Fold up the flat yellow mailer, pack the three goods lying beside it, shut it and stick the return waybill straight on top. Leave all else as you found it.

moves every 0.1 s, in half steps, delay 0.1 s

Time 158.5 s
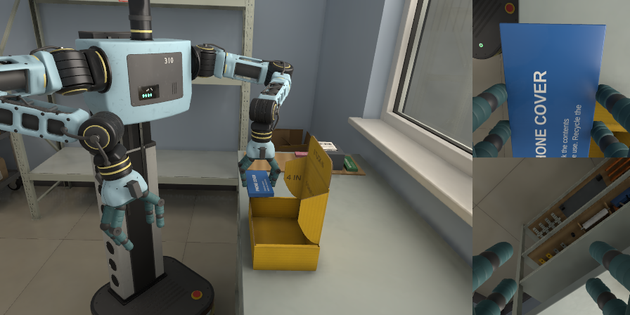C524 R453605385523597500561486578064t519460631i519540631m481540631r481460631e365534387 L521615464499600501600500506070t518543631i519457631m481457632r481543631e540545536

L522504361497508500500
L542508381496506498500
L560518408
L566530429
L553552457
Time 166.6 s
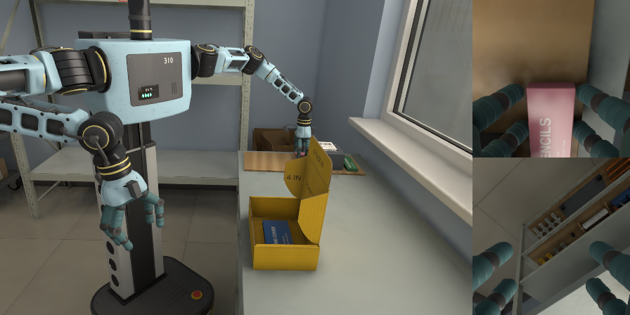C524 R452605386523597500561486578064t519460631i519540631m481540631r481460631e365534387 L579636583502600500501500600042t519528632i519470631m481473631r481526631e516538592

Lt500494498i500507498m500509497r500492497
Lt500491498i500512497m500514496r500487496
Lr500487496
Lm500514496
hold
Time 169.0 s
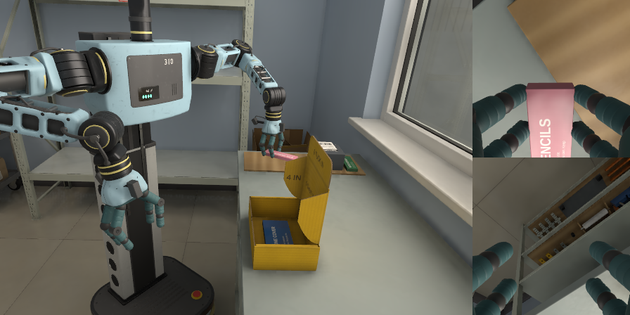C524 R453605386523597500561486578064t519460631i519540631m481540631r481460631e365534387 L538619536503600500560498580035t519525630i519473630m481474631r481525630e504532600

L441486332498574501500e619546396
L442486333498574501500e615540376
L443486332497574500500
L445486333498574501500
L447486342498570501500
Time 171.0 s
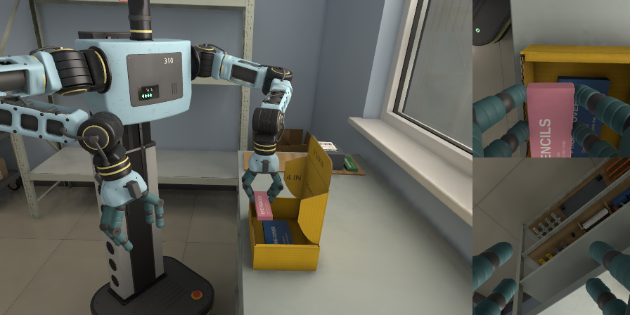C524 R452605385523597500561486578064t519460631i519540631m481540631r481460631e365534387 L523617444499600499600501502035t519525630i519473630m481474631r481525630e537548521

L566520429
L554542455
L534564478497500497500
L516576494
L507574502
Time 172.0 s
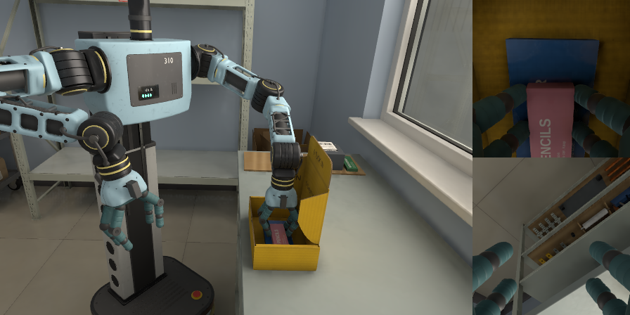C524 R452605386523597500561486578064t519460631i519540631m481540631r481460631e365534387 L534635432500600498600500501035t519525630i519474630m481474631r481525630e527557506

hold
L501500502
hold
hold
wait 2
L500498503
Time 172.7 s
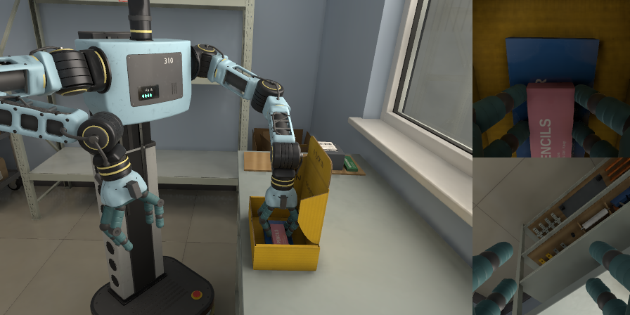C524 R452605386523597500561486578064t519460631i519540631m481540631r481460631e365534387 L534635432500600498600500500035t519525630i519474630m481475631r481525631e527557506

hold
hold
hold
Lt500495499i500506499m500510498r500491498
Lt500498500i500502500m500503500r500497500
Lt500501500i500499500m500499500r500501500
Lt500503500i500497500m500497500r500503500
Lt500504500i500497500m500497500r500503500
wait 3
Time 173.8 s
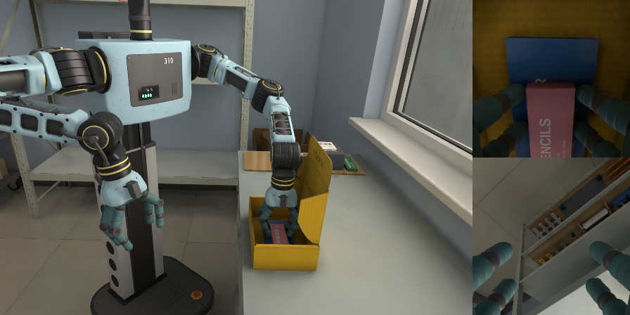C524 R452605385523597500561486578064t519460631i519540631m481540631r481460631e365534387 L534634432500600498600500501043t519529631i519470631m481471631r481529631e527557506

Li500499500
hold
L500498503
L500486503
L498468504
L494434505m500499500r500502500
L484408512t500501500
L457410532
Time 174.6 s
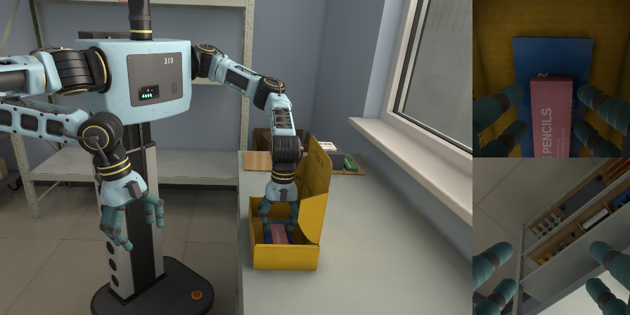C524 R452605385523597500561486578064t519460631i519540631m481540631r481460631e365534387 L533628432501600498600499501044t519529631i519470631m481470631r481530631e529555507

L429428562m500499500
L424454598501498502500e538478583
L436468630501496502500
L460480655501492502500
L477484669501490502500
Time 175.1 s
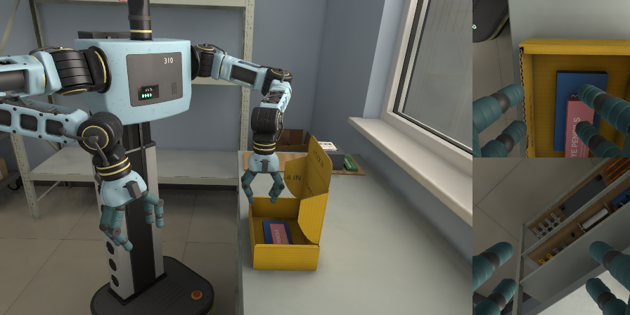C524 R452605385523597500561486578064t519460631i519540631m481540631r481460631e365534387 L521615448501600497600499502044t519530631i519470631m481470631r481530631e536549521

L493484671503486503500
L506478668503482503500
L520470660504476502500
L534462654504472502500
L542458649504468502500
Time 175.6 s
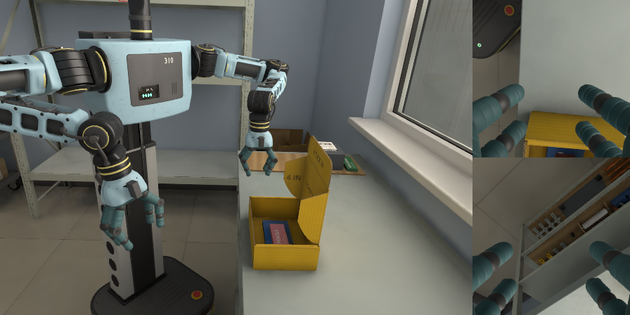C524 R452605386523597500561486578064t519460631i519540631m481540631r481460631e365534387 L522611482501600497599499514044t519530631i519470631m481470631r481530631e538545554

L545456646504468502500
L545454646504468502500
L544454648504468502500
L545454646503466500500
L545454646503466500500e381472601
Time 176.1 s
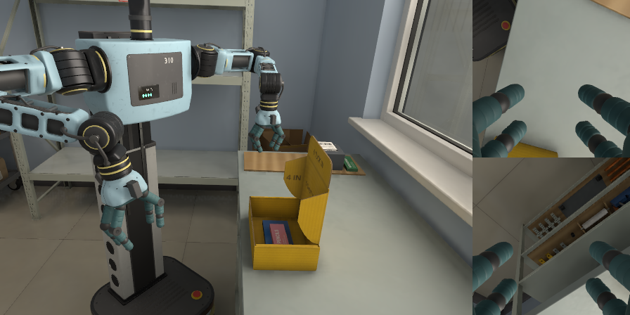C524 R452605386523597500561486578064t519460631i519540631m481540631r481460631e365534387 L531601512501600498593500536044t519530631i519470631m481470631r481530631e523537586

L545454646503466500500
L544454645504466502500
L545454646503466500500
L545454646503468500500e404494536
L545454646503468500500
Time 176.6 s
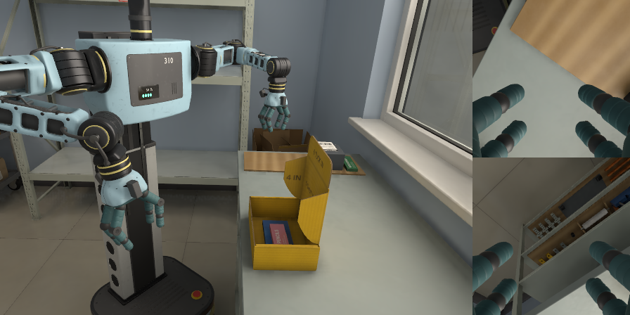C524 R452605386523597500561486578064t519460631i519540631m481540631r481460631e365534387 L541592542501600500582500558044t519530631i519470631m481470631r481530631e498532603

L542456639503468500500
L530468601
L515482556
L504494520503496500500
hold
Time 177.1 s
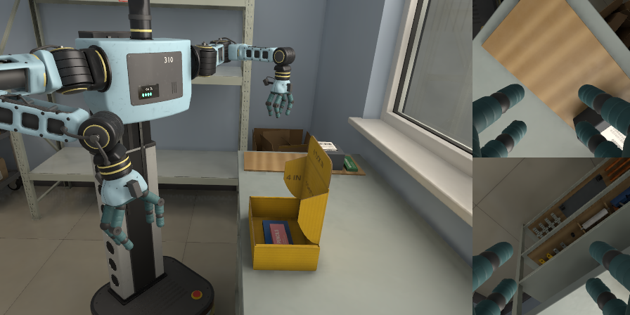C524 R452605386523597500561486578064t519460631i519540631m481540631r481460631e366533387 L548585564500600500571500570044t519530631i519470631m481470631r481530631e485531607

hold
L498498501500500500500
hold
hold
B498501498
B494505490
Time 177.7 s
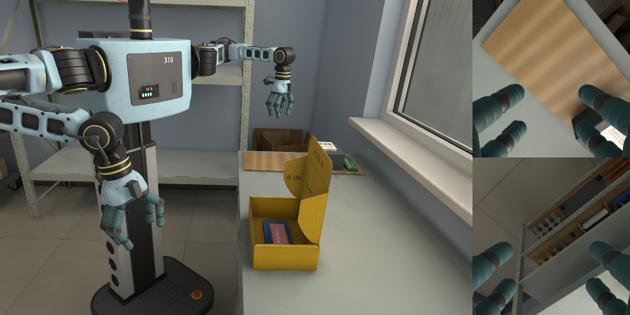C524 R452605386523597500561486578064t519460631i519540631m481540631r481460631e366533387 L548585564500600501571499571044t519530631i519470631m481470631r481530631e485531607

B487510479
B479516468
B471521457
B466527447
B461531439
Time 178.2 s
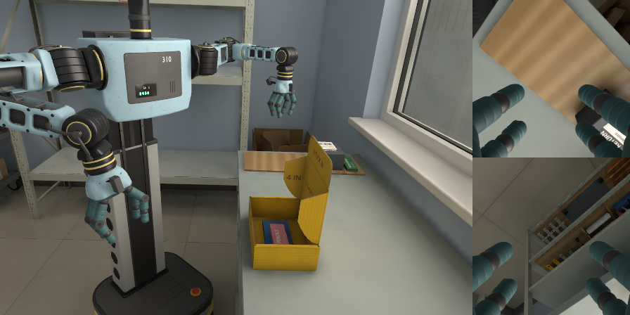C524 R440606393523597498567486573064t519460631i519540631m481540631r481460631e353533402 L550585562500600501577499564044t519530631i519470631m481470631r481530631e490531611

B456535432
B452539425
B450542420
B449543418
B448544416
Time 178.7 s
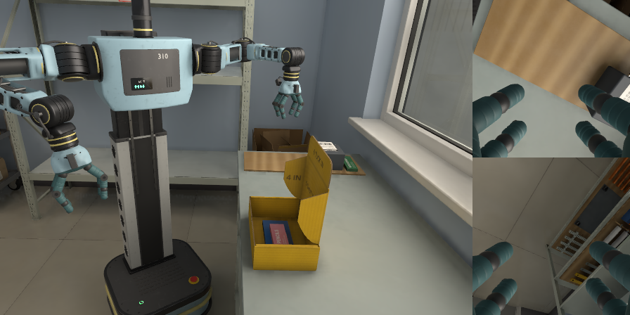C524 R407605420522597492583486554064t519460631i519540631m481540631r481460631e326533451 L556585558500600501590499543044t519530631i519470631m481470631r481530631e511531619

B447544416
B448543418
B450541422
B454538426
B457535432
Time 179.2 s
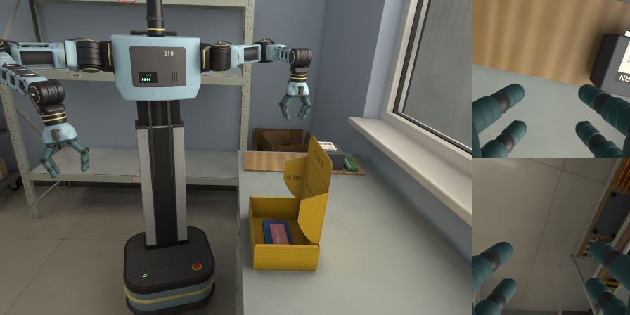C524 R380605463519597486595486528064t519460631i519540631m481540631r481460631e310533515 L561585551501600501599499515044t519530631i519470631m481470631r481530631e536531623

B462530440
B467526449
B474521459
B480515469
B487509480
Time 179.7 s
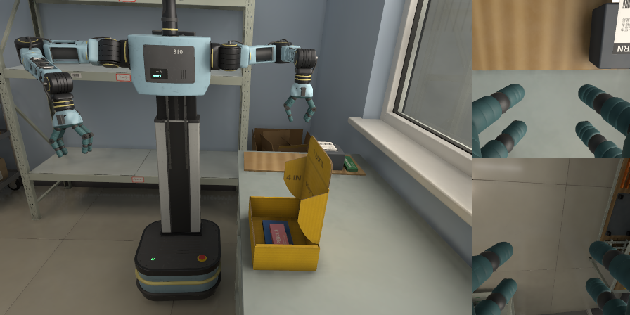C524 R368605496515597482599486508064t519460631i519540631m481540631r481460631e311533560 L564585545501600500600499495044t519530631i519470631m481470631r481530631e554531620

hold
hold
hold
hold
hold
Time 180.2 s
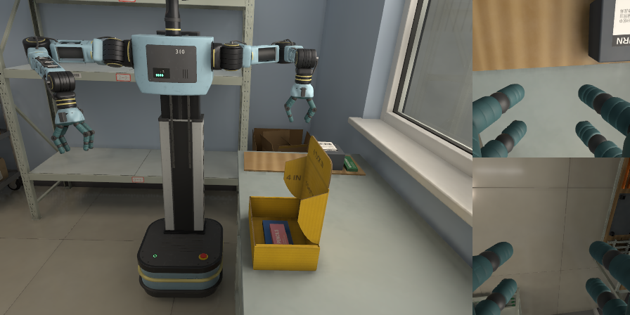C524 R367605501515597482599486504064t519460631i519540631m481540631r481460631e312533568 L564585544501600500600499491044t519530631i519470631m481470631r481530631e556531619

hold
hold
hold
hold
R498504501 L498502501
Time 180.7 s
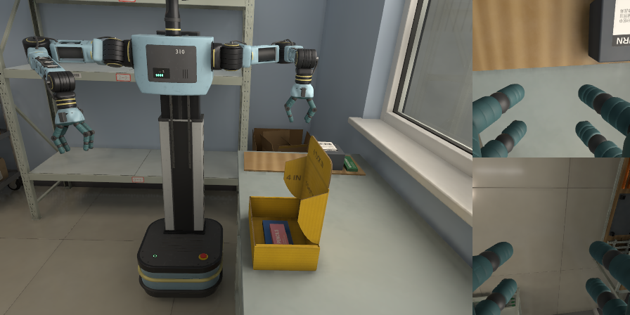C524 R367605501515597482599486504064t519460631i519540631m481540631r481460631e312533568 L564585544501600501600499492044t519530631i519470631m481470631r481530631e556531619

R500514503e500516500 L500514503e500516500
R500532503e500532500 L500532503e500534500
R500550503e500548500 L500550503e500546500
R498560501e500552497 L498560501e500550500
R500558500e500552497 L498558501e500548500
